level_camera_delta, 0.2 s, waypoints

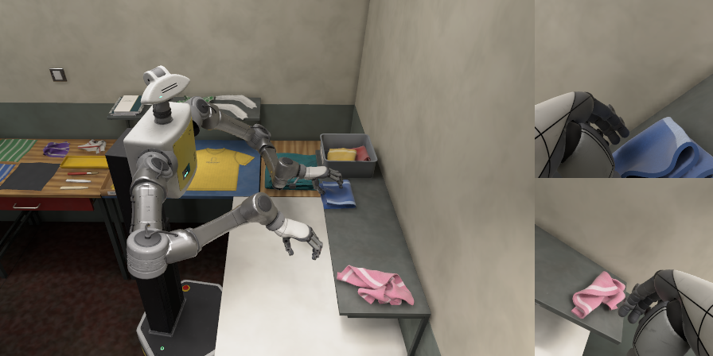R 115 989 912, 17 98 -3, 97 -18 -15, 59, tips 12 13 134, 24 88 136, 6 89 135, -11 89 131. L 283 1120 1395, 59 81 -1, -81 59 0, 63, tips 12 -11 134, 25 -90 135, 7 -90 135, -11 -90 131. Base. Camera 1485, 0 61 80, 100 0 0

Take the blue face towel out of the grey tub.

R500500500500500500501t499500500i500500500m500500500r500500500 L494498499500500500502t499501500i500500500m500500500r500500500 B500500500
